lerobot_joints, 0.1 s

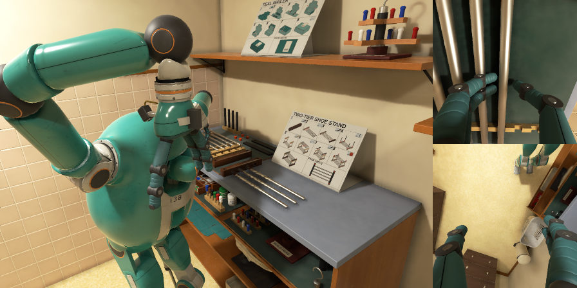R joints -9 145 40 83 -40 99 114, 400 -308 1253, 0 0 -100, -1 100 0, 126, tips 0 -75 146, 12 74 147, -12 74 147. L joints 123 134 121 36 37 68 110, -264 750 873, 1 -1 -100, -47 -88 1, 26, tips 0 22 145, 12 -21 147, -12 -21 147. Torso joints 467. Base. Camera 679 -652 1485, -48 80 -36, 87 50 -4
{"right_j1.pos": -8.7, "right_j2.pos": 145.5, "right_j3.pos": 39.7, "right_j4.pos": 82.6, "right_j5.pos": -39.6, "right_j6.pos": 99.1, "right_j7.pos": 114.1, "right_grip.pos": 100, "right_thumb_x.pos": 0.0, "right_thumb_y.pos": -74.9, "right_thumb_z.pos": 145.6, "right_index_x.pos": 11.5, "right_index_y.pos": 73.6, "right_index_z.pos": 146.7, "right_middle_x.pos": -11.5, "right_middle_y.pos": 73.6, "right_middle_z.pos": 146.7, "left_j1.pos": 122.7, "left_j2.pos": 133.7, "left_j3.pos": 121.1, "left_j4.pos": 35.5, "left_j5.pos": 36.9, "left_j6.pos": 68.0, "left_j7.pos": 110.1, "left_grip.pos": 21, "left_thumb_x.pos": 0.0, "left_thumb_y.pos": 22.0, "left_thumb_z.pos": 145.3, "left_index_x.pos": 11.5, "left_index_y.pos": -21.1, "left_index_z.pos": 146.8, "left_middle_x.pos": -11.5, "left_middle_y.pos": -21.1, "left_middle_z.pos": 146.5, "t1.pos": 466.8, "forward.pos": 0.0, "left.pos": 0.0, "turn_left.pos": 0.0}

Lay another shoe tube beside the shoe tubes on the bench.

{"right_j1.pos": -8.6, "right_j2.pos": 145.7, "right_j3.pos": 39.8, "right_j4.pos": 82.7, "right_j5.pos": -39.4, "right_j6.pos": 99.1, "right_j7.pos": 114.4, "right_grip.pos": 100, "right_thumb_x.pos": 0.0, "right_thumb_y.pos": -74.9, "right_thumb_z.pos": 145.6, "right_index_x.pos": 11.5, "right_index_y.pos": 73.6, "right_index_z.pos": 146.7, "right_middle_x.pos": -11.5, "right_middle_y.pos": 73.6, "right_middle_z.pos": 146.8, "left_j1.pos": 125.5, "left_j2.pos": 135.4, "left_j3.pos": 120.4, "left_j4.pos": 32.9, "left_j5.pos": 35.1, "left_j6.pos": 67.5, "left_j7.pos": 111.4, "left_grip.pos": 21, "left_thumb_x.pos": 0.0, "left_thumb_y.pos": 22.1, "left_thumb_z.pos": 145.3, "left_index_x.pos": 11.5, "left_index_y.pos": -21.2, "left_index_z.pos": 146.8, "left_middle_x.pos": -11.5, "left_middle_y.pos": -21.2, "left_middle_z.pos": 146.5, "t1.pos": 466.8, "forward.pos": 0.0, "left.pos": 0.2, "turn_left.pos": 0.0}
